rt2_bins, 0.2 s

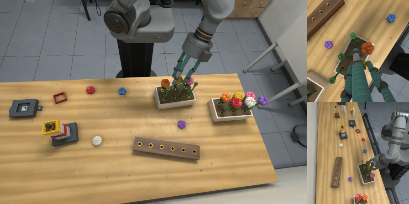R 411 166 163, 29 -27 -92, -29 -94 19, 49. Base. Camera 764 -32 730, -40 12 -91, 10 99 9

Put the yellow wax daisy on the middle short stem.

0 128 127 125 128 128 128 166 128 128 128
